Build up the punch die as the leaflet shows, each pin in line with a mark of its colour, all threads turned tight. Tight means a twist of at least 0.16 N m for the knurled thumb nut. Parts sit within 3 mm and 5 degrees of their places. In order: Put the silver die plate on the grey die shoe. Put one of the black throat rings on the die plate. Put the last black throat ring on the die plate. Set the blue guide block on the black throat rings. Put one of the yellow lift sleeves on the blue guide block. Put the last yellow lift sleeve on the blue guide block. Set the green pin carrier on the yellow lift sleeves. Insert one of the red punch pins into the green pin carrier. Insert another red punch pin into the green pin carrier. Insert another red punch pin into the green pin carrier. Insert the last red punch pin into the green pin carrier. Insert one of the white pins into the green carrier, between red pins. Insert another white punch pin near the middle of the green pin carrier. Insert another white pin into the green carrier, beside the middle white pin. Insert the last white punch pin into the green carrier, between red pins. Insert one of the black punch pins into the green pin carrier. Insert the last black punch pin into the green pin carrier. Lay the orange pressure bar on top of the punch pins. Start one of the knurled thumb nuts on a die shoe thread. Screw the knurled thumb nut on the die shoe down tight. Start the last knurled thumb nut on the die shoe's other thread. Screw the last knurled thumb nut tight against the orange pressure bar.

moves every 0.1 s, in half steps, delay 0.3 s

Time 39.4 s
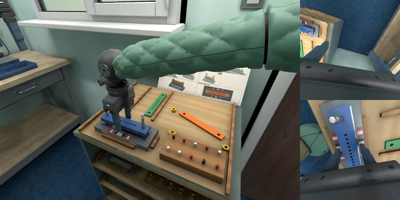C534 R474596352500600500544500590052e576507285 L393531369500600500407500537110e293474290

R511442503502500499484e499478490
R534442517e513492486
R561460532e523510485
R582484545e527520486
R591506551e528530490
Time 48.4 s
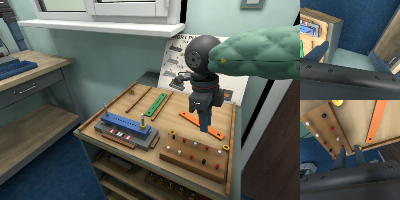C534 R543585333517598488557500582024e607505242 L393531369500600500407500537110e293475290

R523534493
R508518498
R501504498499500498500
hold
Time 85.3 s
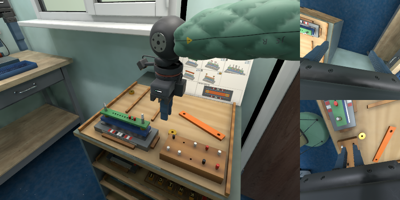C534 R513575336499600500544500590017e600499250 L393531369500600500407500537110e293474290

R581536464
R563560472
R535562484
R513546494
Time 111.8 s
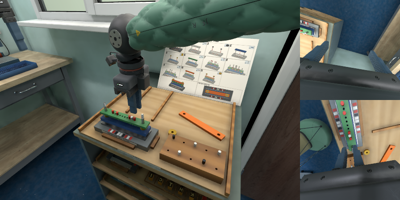C534 R489574343500600500544500590017e583490266 L392531369500600500407500537110e293474290

R577520443e557528436
R575524443e555532437
R565538450e550538448
R551554460e537540469
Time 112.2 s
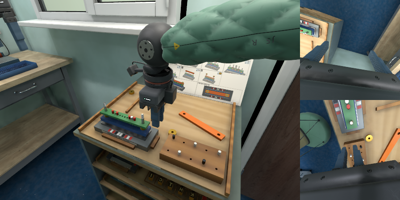C534 R506578331500600500544500590017e597494251 L393531369500600500407500537110e293474290

R531554477e521532492
R512540490e509522508
R501518498e501512512
Re498506509
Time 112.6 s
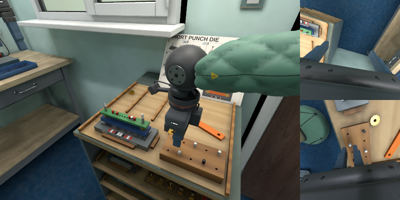C534 R519588321500600500544500590017e607501238 L393531368500600500407500537110e293475290

hold
hold
R501510498
R501520498
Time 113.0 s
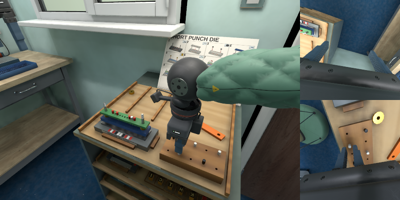C534 R519592321500600500544500590017e609503238 L392531369500600500407500537110e293475290

R499522496
R499516498
R501508498
hold
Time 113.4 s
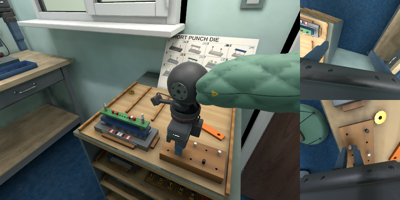C534 R519595321500600500544500590017e609504239 L393531369500600500407500537110e293475290

hold
hold
R499498498501502502483
hold
R501498498500500500500
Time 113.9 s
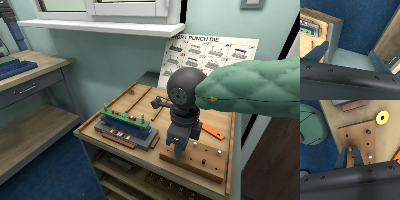C534 R519597321500600500544500590017e609505240 L393531369500600500407500537110e293475290

hold
hold
hold
R501468498e495488497
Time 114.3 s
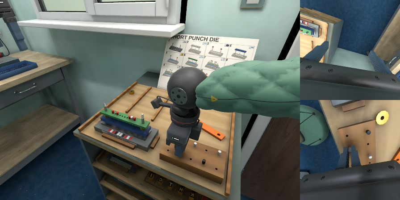C534 R519597321500600500545500589007e609506240 L393531369500600500407500537110e293475290

R501436498e493476490
R499410498e493470483
R496400499e489466484
R477408515e476462511
R455424532e460462543
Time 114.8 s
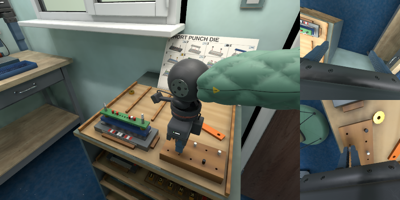C534 R519591321500600500545500589007e609503238 L393531369500600500407500537110e293475290

R432446546e445464570
R418466557e437472585
R413478558e432478590
R411484559e428484591
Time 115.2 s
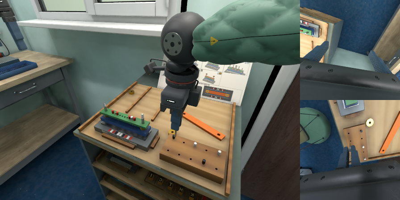C534 R514571324500600500545500589007e603493239 L393531368500600500407500537110e293474290

R411494559e426490590
R415502558e427498585
R424516553e432508582
R435534543e442516575
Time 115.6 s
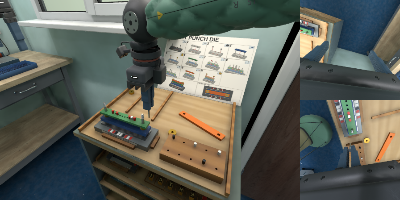C534 R495566338500600499545500589007e588487256 L393531369500600500407500537110e293474290

R461544524
R489542505
R501526498
R503506497
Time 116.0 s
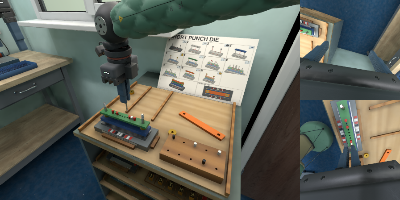C534 R477570350500600499545501589007e574487273 L393531369500600500407500537110e293474290

hold
hold
hold
R501500498
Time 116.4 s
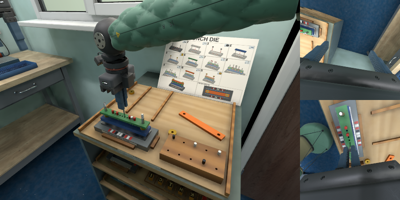C534 R476577351500600500545500589007e573489276 L393531368500600500407500537110e293474290

R503502497
R503504497
R501506496
R499508496
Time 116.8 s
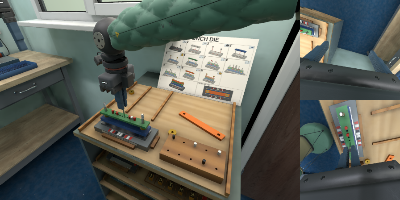C534 R475577351500600500545500589007e573489276 L392531369500600500407500537110e293474290

R499508498
R501508498
R501510498
R501510498
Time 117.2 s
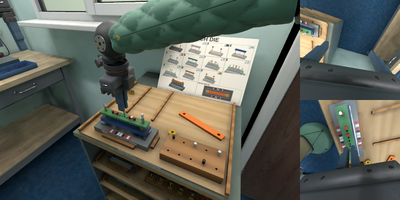C534 R476579351500600500545500589007e573490277 L393531369500600500407500537110e293474290

R501508498
R501508498
R501508498
R501508496
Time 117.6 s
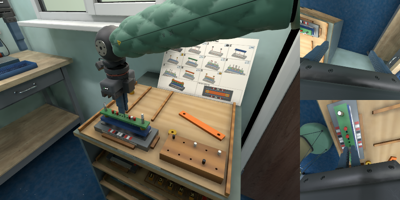C534 R476581351500600500545500589007e573491277 L393531369500600500407500537110e293474290

R501508496
R501508498e493506510
R501508498
hold
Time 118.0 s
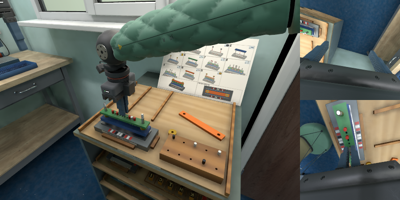C534 R476584351500600500545500589007e573493278 L393531369500600500407500537110e293474290

hold
hold
R499498498500500500510
hold
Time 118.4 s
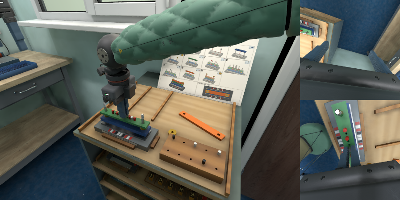C534 R476586351500600500545500589007e573493278 L393531369500600500407500537110e293474290

hold
hold
hold
hold
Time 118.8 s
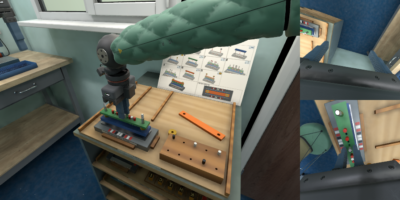C534 R475586351500600500545500589017e572493279 L393531369500600500407500537110e293474290

R505470496
R510444493
R535442484
R561454472e541494455
R581476464e555504445
R593496461e565516442
